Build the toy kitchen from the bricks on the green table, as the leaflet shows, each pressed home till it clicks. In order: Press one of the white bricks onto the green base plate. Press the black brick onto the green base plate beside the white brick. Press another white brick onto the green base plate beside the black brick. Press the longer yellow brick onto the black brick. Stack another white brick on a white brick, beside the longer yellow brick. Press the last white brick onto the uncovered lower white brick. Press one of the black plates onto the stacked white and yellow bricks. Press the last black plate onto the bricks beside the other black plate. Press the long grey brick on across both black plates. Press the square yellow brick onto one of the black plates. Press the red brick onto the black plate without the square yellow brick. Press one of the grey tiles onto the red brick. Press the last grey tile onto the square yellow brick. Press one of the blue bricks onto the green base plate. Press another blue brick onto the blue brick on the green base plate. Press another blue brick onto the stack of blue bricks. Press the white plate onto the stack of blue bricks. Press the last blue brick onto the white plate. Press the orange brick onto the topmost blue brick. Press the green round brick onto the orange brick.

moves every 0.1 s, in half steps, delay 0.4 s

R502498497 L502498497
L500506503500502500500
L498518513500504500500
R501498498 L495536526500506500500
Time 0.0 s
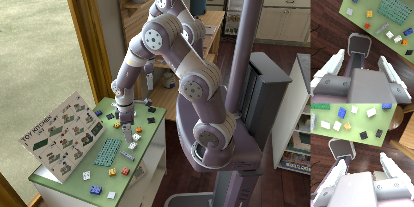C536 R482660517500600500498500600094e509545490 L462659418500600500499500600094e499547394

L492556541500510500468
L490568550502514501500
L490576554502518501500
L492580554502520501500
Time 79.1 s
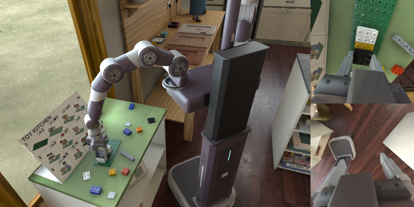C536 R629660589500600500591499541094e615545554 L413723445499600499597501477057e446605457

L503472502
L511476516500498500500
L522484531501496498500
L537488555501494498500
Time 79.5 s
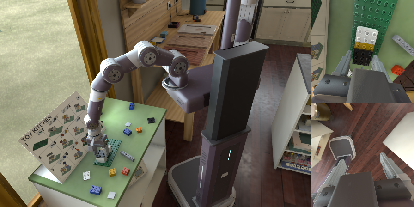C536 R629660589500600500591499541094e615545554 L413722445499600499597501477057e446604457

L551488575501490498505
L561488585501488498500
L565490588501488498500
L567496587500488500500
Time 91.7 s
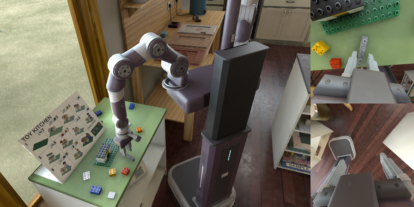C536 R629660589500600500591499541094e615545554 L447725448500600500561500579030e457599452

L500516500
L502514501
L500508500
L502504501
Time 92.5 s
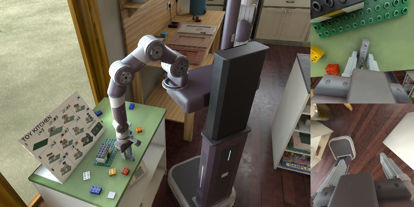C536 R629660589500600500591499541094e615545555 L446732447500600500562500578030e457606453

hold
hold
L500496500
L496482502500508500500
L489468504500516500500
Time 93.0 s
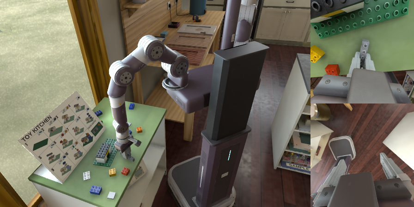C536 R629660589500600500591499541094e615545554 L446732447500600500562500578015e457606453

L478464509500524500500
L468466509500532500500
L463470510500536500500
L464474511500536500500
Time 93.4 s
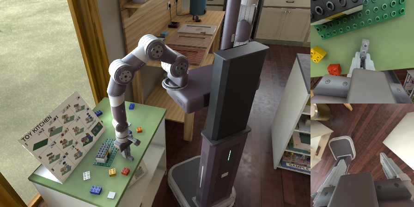C536 R629660589500600500591499541094e615545554 L445730448500600500565500576014e457605453

L463476510500536500500
L466478509500536500500
L466478509502536501500
L465480507502536501500
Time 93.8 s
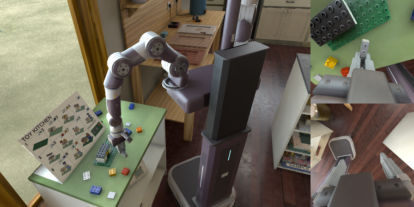C536 R629660589500600500591499541094e615545554 L437722450500600500584500555014e455598458

L465482507500536500500
L464484505500536500500
L459488502500536500500
L458494499502536501500
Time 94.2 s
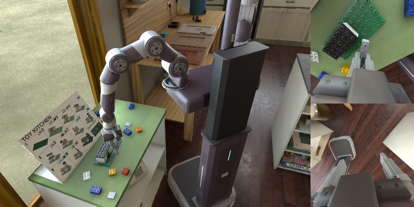C536 R629660589500600500591499541094e615545554 L429718452500600500596500529014e453595460

L455498497500536503500
L454502496499534502500
L458504493499530502500
L465504494500524503500
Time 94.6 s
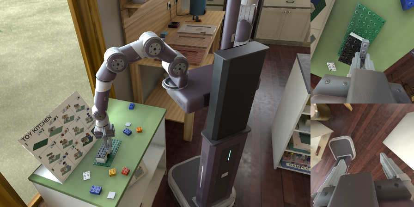C536 R629660589500600500591500541094e615545554 L422716453501600500600499505014e451595462

L480502497
hold
L502498501500500500500
hold
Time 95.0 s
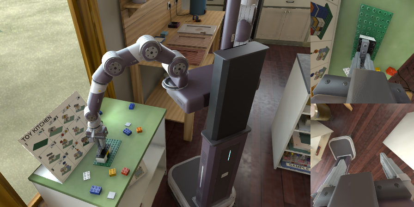C536 R629660589500600500591499541094e615545555 L411717451500600500598500478014e447600462

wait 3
L503502500
L503506500498500499500
L501510498
L501512498
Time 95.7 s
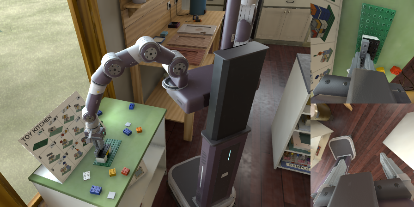C536 R629660589500600500591499541094e615545554 L410717451500600500597500477014e447601462

L504520501
L504526501499500502500
L506524502
hold
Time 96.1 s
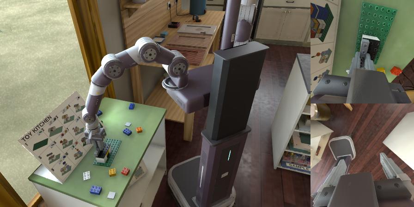C536 R629660589500600500591499541094e615545554 L410719451500600499597499477014e446603462

L504514501
L503504500
L502502501
hold
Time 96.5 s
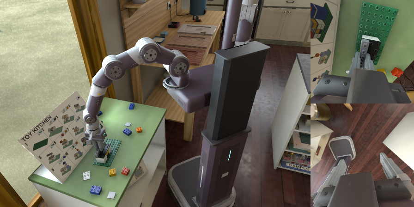C536 R630660589500600500591500541094e615545555 L410720451499600499597501477014e446604462

hold
hold
L503502500500500500511
hold
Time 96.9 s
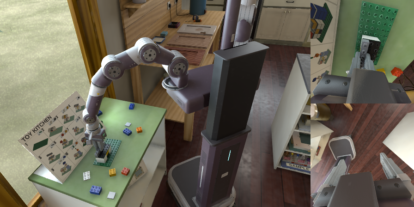C536 R629660589500600500591499541094e615545554 L410720451500600499597500477014e446604462

hold
L500498500
L500494500
L502482501
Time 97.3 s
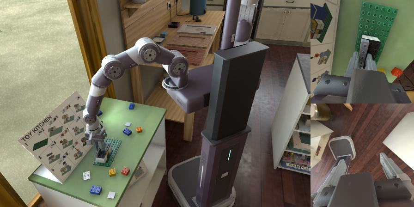C536 R629660589500600500591499541094e615545554 L411720451500600499597500477025e446604462

L503470500
L504470498
L506476492500498500500
L519482474500492500500
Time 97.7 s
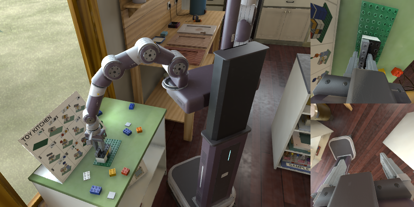C536 R629660589500600500591499541094e615545554 L410719451500600499597500477025e447602462

L531486455501484498500
L539490437501476498500
L546500427500470500521
L545518429500466500500
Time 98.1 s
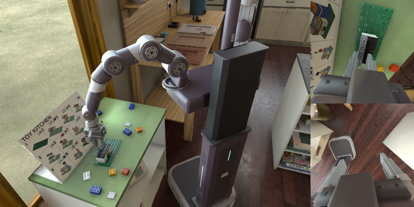C536 R629660589500600500591499541094e615545554 L412714449500600499598500480025e448598461

L543536435500466500500
L539544444498470499500
L536544452498476499500
L529534464497482500500
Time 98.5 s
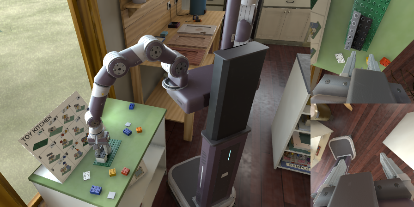C536 R629660589500600500591499541094e615545554 L420713436500600500600500498046e452596453

L521522478499488502500
L512510491
hold
hold
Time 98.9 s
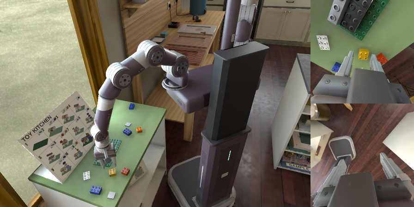C536 R629660589500600500591499541094e615545554 L429723423500600500598500521046e457605442

hold
L500500500
L500502500
L500510500498502499500
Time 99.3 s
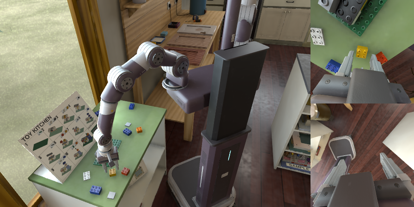C536 R629660589500600500591499541094e615545554 L430725422500600500597500523046e457606441

L499520502
L499524502
L500522500
L500516500
L500512500
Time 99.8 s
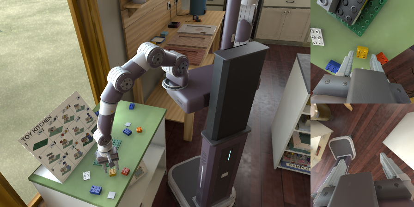C536 R629660589500600500591499541094e615545554 L430727421500600499598500522046e457609441

L502508501
hold
L502500501
L502500501500500500460
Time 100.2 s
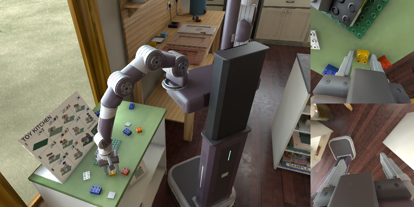C536 R629660589500600500591499541094e615545554 L430732421501600499598500522046e456613441

L502500501500500500460
L500498500500500500469
hold
L502496501
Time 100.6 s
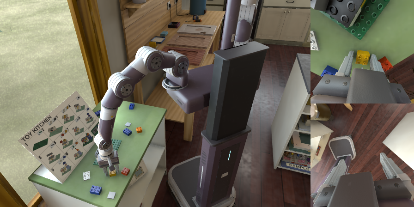C536 R629660589500600500591499541094e615545554 L430733422500600499598500522041e456614441

L502482507500494500500
L499466514500486500500
L497458525500476500500
L495460536500468500500
L496464542501466498500
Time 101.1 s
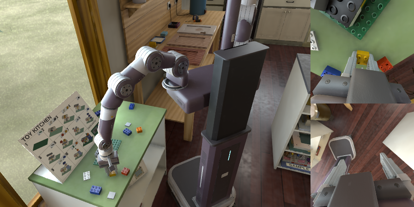C536 R629660589500600500591499541094e615545554 L430732422501600499597500522030e456612441

L496466539501464498500
L497468538500464500500
L495468536500464500500
L495470536502464501500
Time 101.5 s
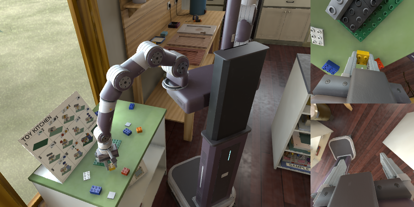C536 R629660589500600500591499541094e615545554 L429724428500600499591500541030e455603446

L494474538502464501500
L493476540501464498500
L490478540501464498500
L486484542500464500500
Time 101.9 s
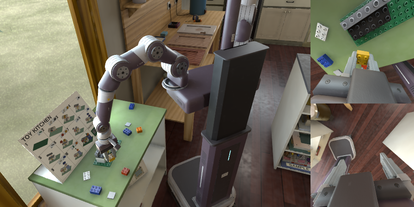C536 R629660589500600500591499541094e615545554 L428717436500600499576500565030e455596451

L482488544500464500500
L478494546500464500500
L475500544502466501500
L476506539502470501500
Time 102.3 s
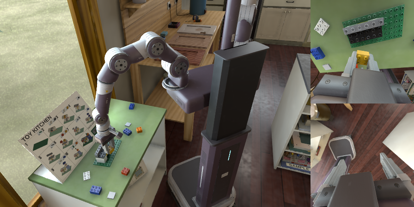C536 R629660589500600500591499541094e615545554 L426712445501600500555500584030e453592458

L480510530500476503500
L488506516
L498502506500498500500
hold
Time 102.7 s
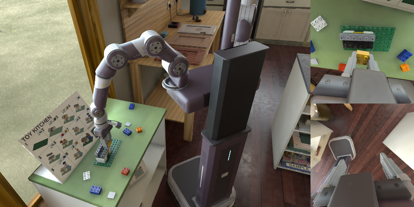C536 R629660589500600500591499541094e615545554 L421712455501600500531500595030e450592464

hold
L501504498
L500510500503498500500
L498514499
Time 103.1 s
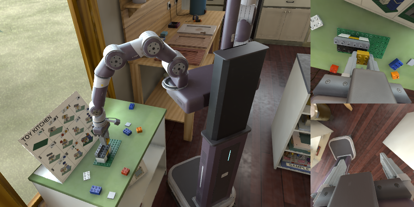C536 R629660589500600500591499541094e615545554 L418713458500600500523500597030e449594466

L500516500
L500514500
L499512502
L499512502
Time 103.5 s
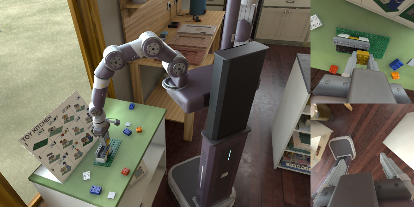C536 R629660589500600500591500541094e615545555 L418714458500600500523499597030e449595466

L500512500
L503518500
L504526501
L504524501
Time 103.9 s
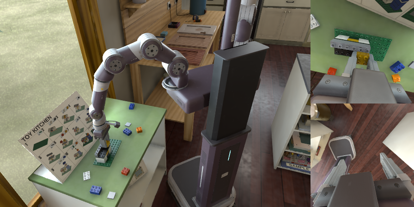C536 R629660589500600500591499541094e615545554 L418718458501600501523499597030e448599465

hold
L504514501
L503504500
L503502500
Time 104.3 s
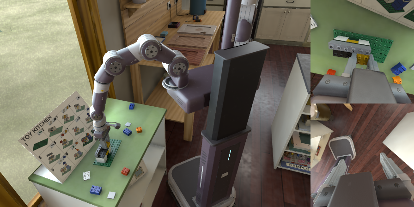C536 R630660590500600500591500541094e615545555 L418720458500600501522499597030e447601465

hold
hold
L503502500500500500511
hold
